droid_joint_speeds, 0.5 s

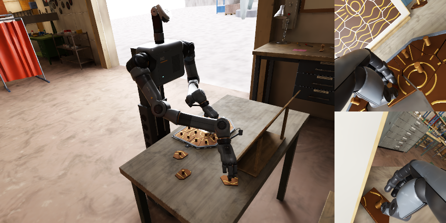R joints 37 12 -27 55 -13 -71 79, 705 -234 56, 5 -5 -100, 70 -71 7, 21, tips 16 28 123, 25 66 125, 6 65 125, -13 40 67. L joints -10 26 -53 119 -25 -65 56, 395 53 45, 7 -3 -100, -99 9 -8, 4, tips 17 -35 123, 24 -56 124, 6 -55 124, -13 -42 57. Torso joints 790. Base. Camera 1073 -907 802, -66 58 -47, 70 71 -10

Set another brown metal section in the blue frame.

[0.01, -0.01, -0.01, -0.06, -0.01, 0.05, 0.03, 0.79, 0.000, 0.000, 0.000, 0.000, 0.000, 0.000, 0.000, 0.000, 0.000, 0.000, 0.000, 0.000, 0.02, 0.00, -0.01, -0.01, 0.00, -0.01, -0.03, 1.00, 0.000, 0.000, 0.000, 0.000, 0.000, 0.000, 0.000, 0.000, 0.000, 0.000, 0.000, 0.000, 0.000, 0.000, 0.000, 0.000]
